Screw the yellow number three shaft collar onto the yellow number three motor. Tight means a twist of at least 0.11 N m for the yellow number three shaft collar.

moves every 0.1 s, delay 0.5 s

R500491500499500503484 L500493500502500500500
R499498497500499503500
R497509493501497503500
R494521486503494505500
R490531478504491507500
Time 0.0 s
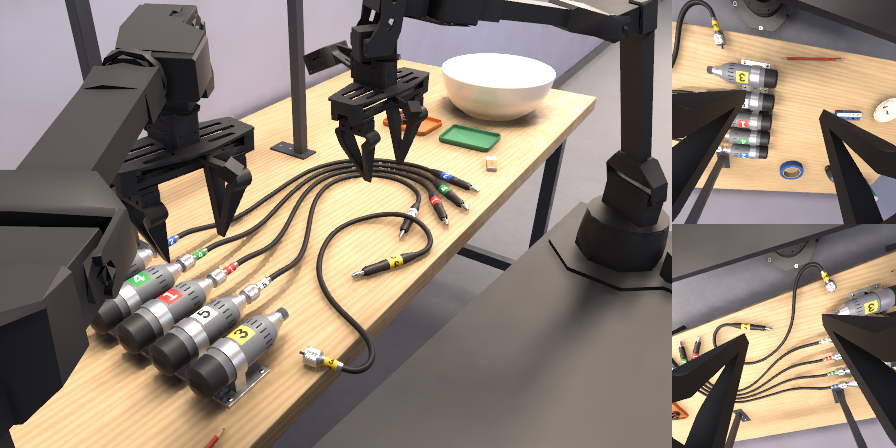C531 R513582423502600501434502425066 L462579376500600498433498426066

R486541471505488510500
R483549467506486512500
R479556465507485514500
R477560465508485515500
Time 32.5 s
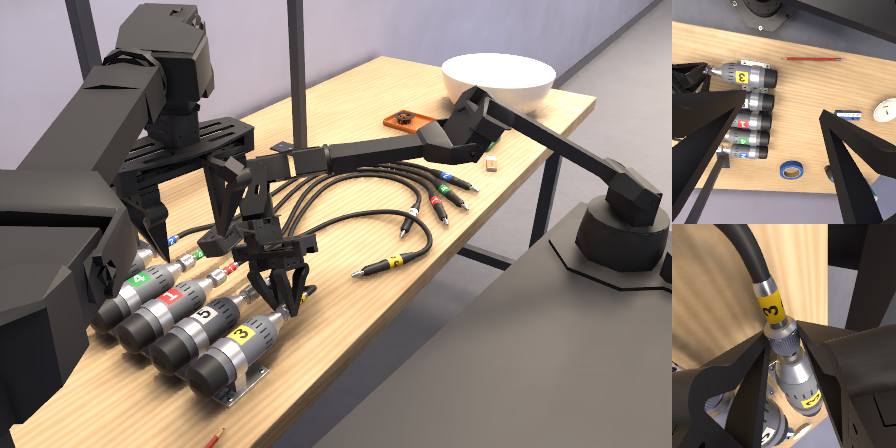C531 R480638417519587455572456446024 L462579376500600498433498426066

R492474494529498547500
R493476495533498553500
R494476495531498550500
R494476495526496544500
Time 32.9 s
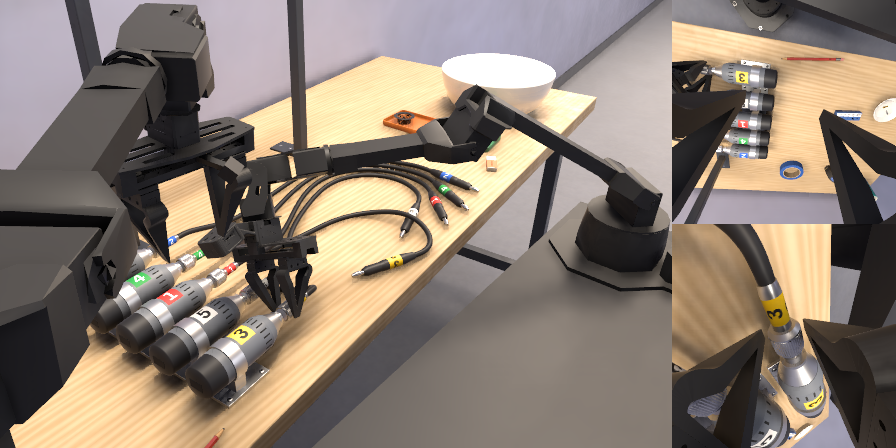C531 R480640418517588456573459445036 L462579376500600498433498426066

R494476495522495538500
R495481498520495533500
R497487498520495529500
R498491496521494528500
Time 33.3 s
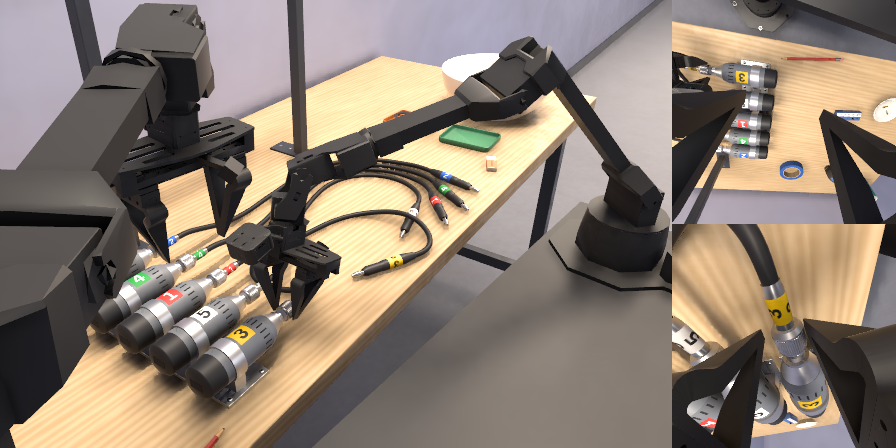C531 R479638419480597484579506439036 L462579376500600498433498426066

R497489495523494529500
R497490494524494529500
R497491494522495527500
R496487494516496522491
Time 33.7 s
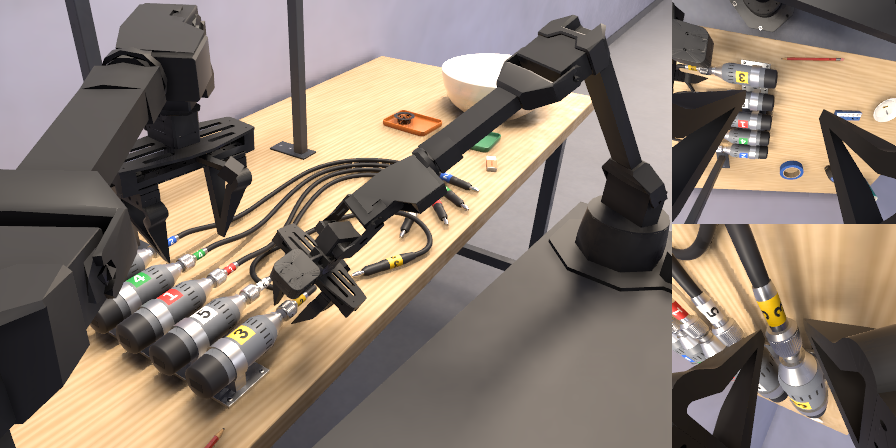C531 R478638419443582509567552447036 L462579376500600498433498426066

R492480496505497511500
R490476498494499498472
R492478500486500486500
R491477500480500480500
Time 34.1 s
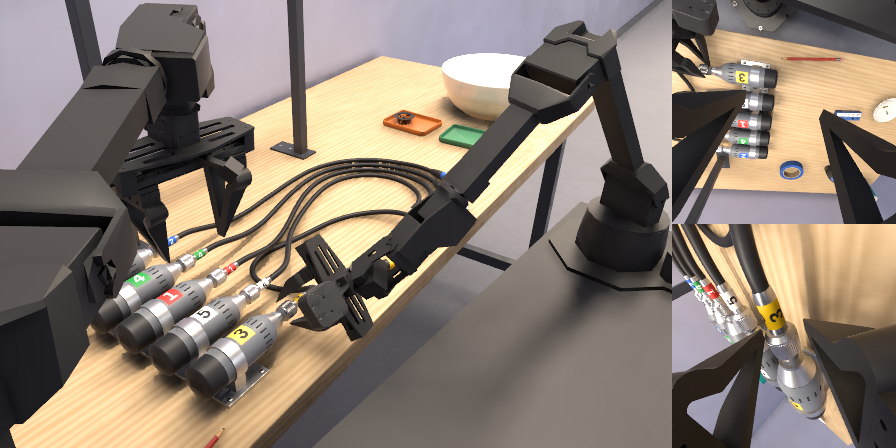C531 R478637419423559524548579462036 L462579376500600498433498426066

R491477500477500478500
R491477500476501479500
R491480501476502478500
R492485501477503477500
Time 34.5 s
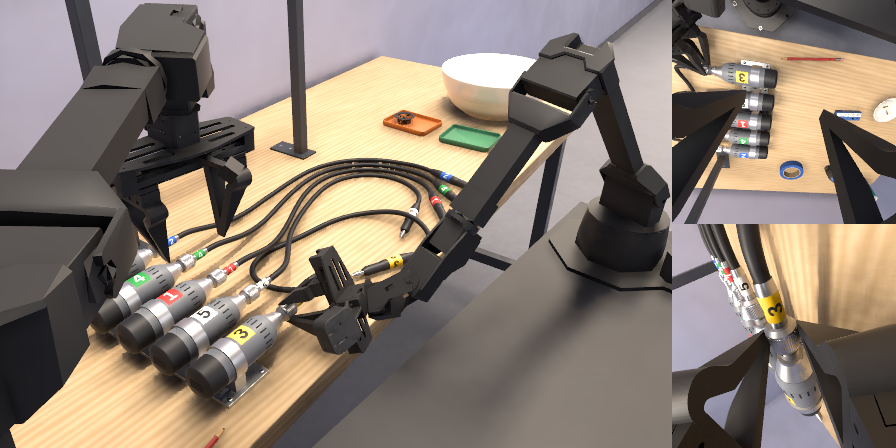C531 R478637418415545527538588473024 L462579376500600498433498426066

R493490502477504475500
R494492503473505469500
R495492502467505460500
R496491501463505456500
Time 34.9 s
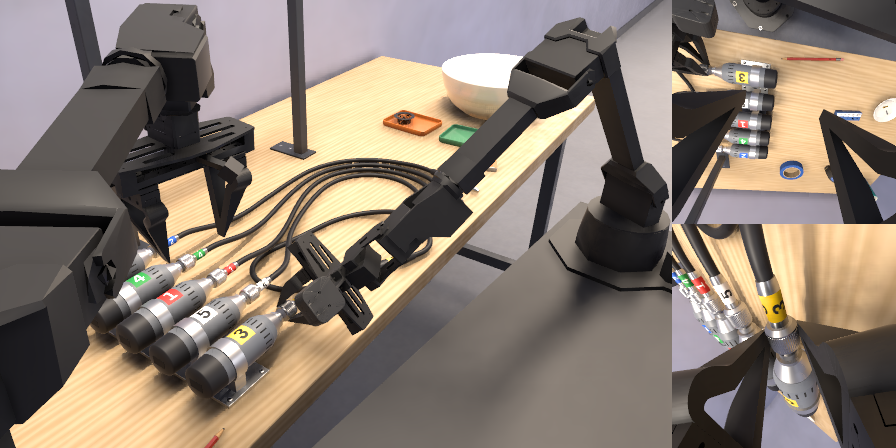C531 R478637418432571516562568460024 L462579376500600498433498426066

R497490500463505456500
R497489500468504463500
R497489501476502473500
R496486500486501486504
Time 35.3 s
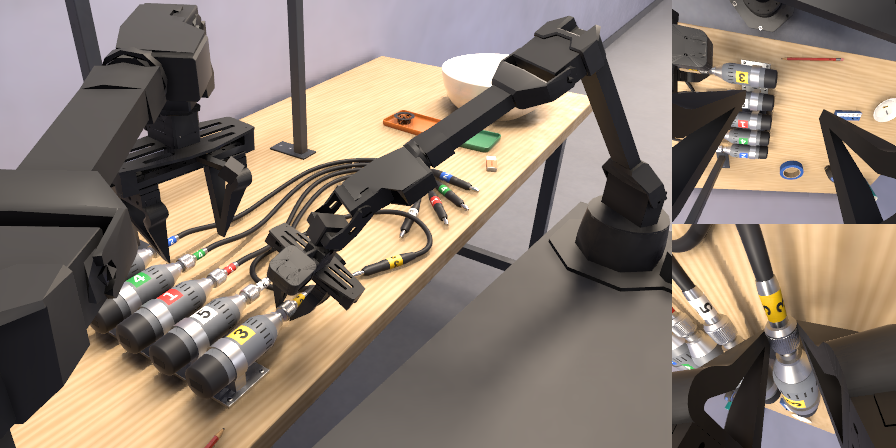C531 R479638418457590500578536448024 L462579376500600498433498426066

R496481499497499501500
R495479499507499515512
R494479499517498528500
R492475496524498541500
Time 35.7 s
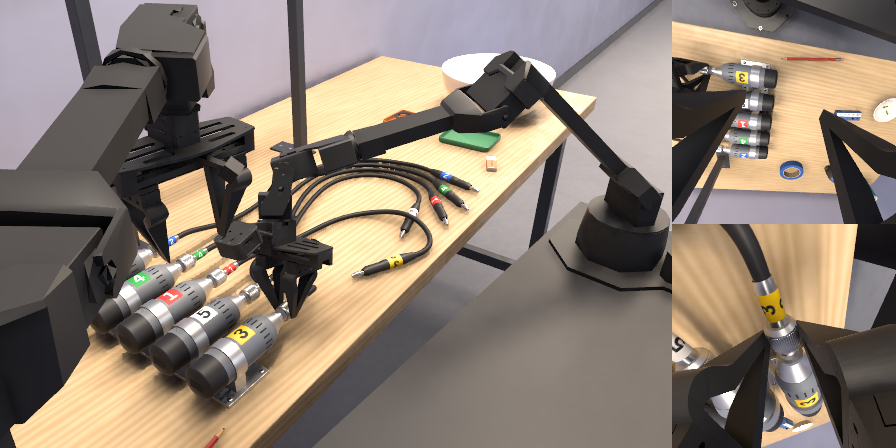C531 R479638418504594466578476442024 L462579376500600498433498426066

R492475494531498550500
R493477494532498552500
R494477495528497548500
R494477494524495541500
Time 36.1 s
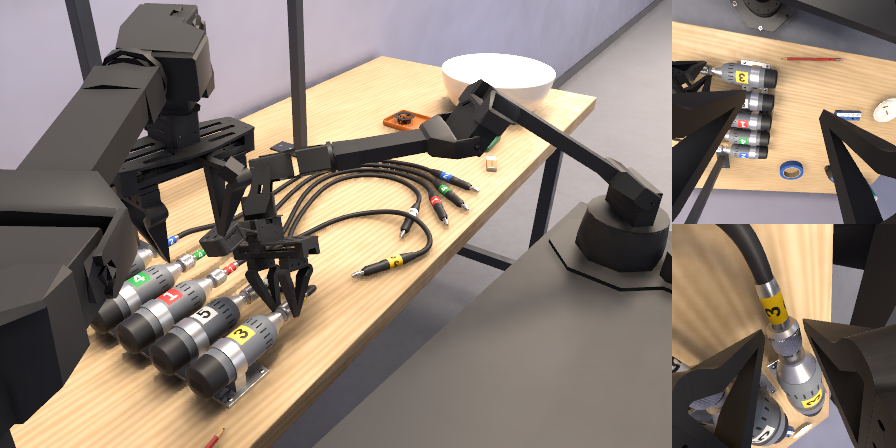C531 R480639418514590458574463444036 L462579376500600498433498426066

R495479496521495535500
R496485498521495531500
R497490497521495528500
R497490496522494529500
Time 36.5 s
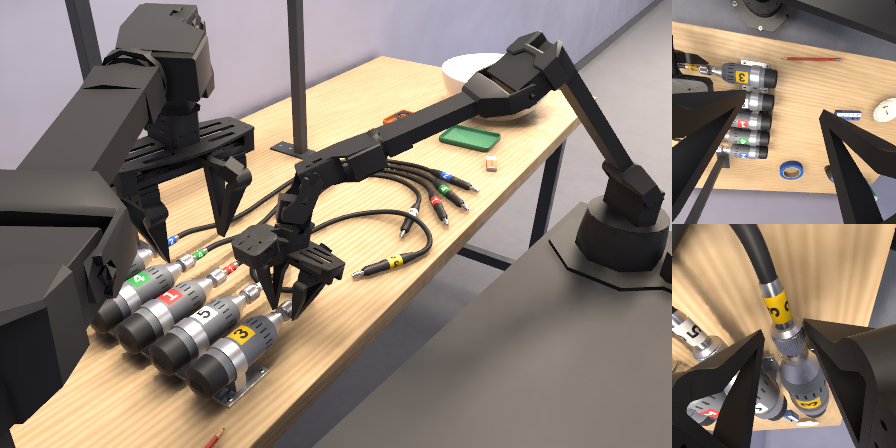C531 R478638419474596489578514440036 L462579376500600498433498426066

R497490495524494530500
R497492495523494529500
R497490494520495526491
R494483495510496516500
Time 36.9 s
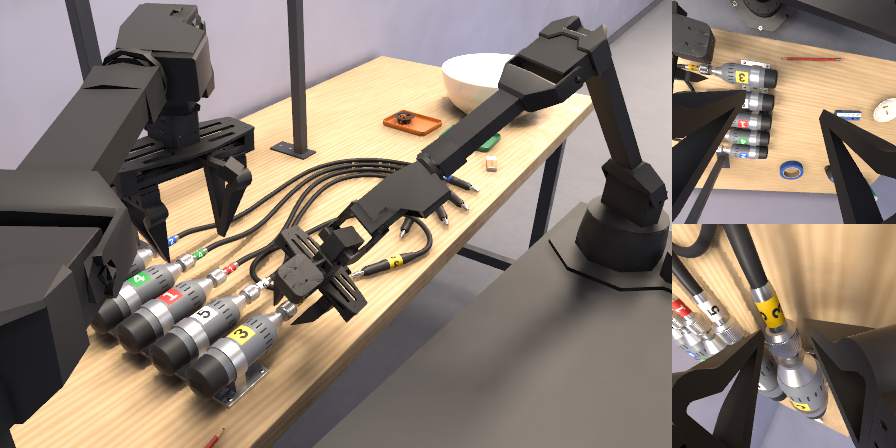C531 R478638419441580512565556448036 L462579376500600498433498426066

R491476498499498503466
R491477499488499490500
R492477500481500481500
R492477500478501478500
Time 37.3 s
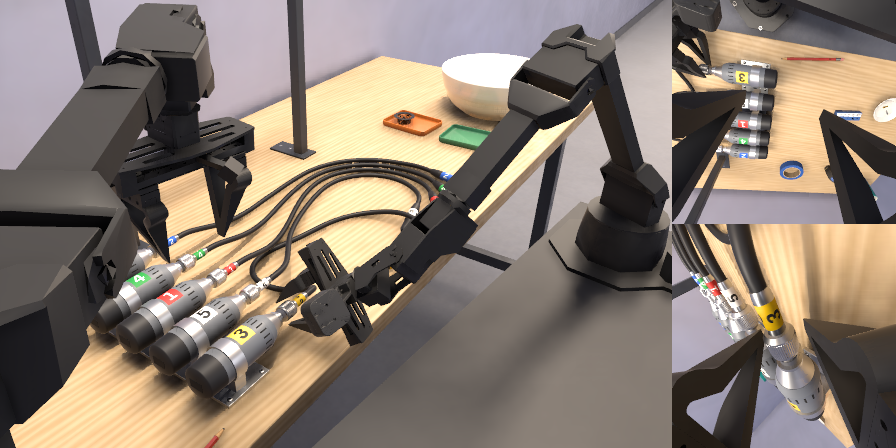C531 R478638419420554525545582465036 L462579376500600498433498426066

R492476499477501478500
R492478500476502479500
R493483500476503478500
R494488501476504476500
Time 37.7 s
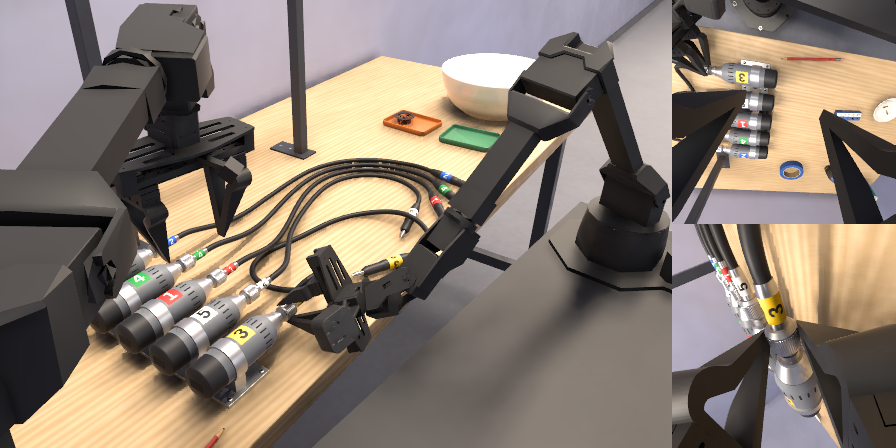C531 R477637418416548526541587472024 L462579376500600498433498426066

R495491502474505471500
R496492501469506463500
R497491500464506456500
R497490500463505455500
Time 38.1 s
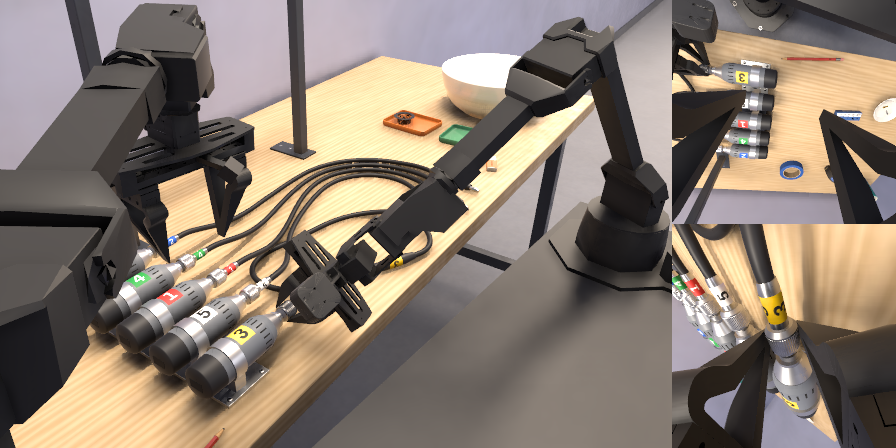C531 R478638418435575514565564459024 L462579376500600498433498426066

R497488500466504459500
R497488501473503469500
R497487502481502480500
R496488502489501490500
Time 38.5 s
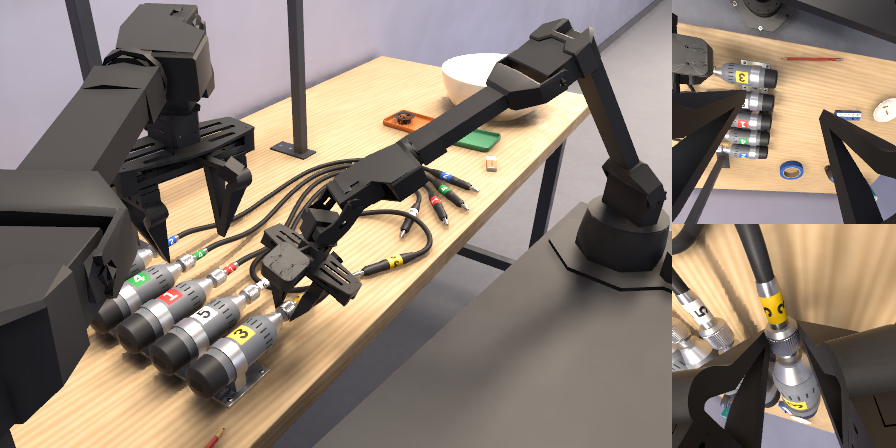C531 R479638418463593496580529447024 L462579376500600498433498426066

hold
hold
hold
hold
